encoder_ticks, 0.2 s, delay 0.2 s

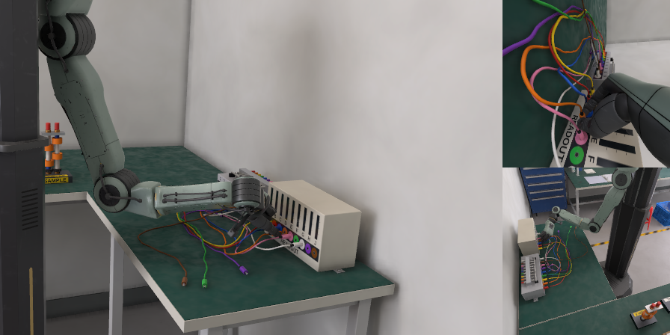R joints 67 16 88 59 -91 -135, 471 -416 52, 66 -35 -67, 50 87 3, 0, tips 20 43 148, 21 69 151, 8 55 75, -13 52 67. Torso joints 640. Base. Camera -918 -1265 663, 80 54 -26, 58 -81 8
2811,2227,3046,2715,1010,511,0,20,43,148,21,69,151,8,55,75,-13,52,67,640,0,0,2048

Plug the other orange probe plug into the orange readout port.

2805,2232,3040,2710,1017,521,0,23,58,143,24,55,146,8,55,75,-13,52,67,640,0,0,2048
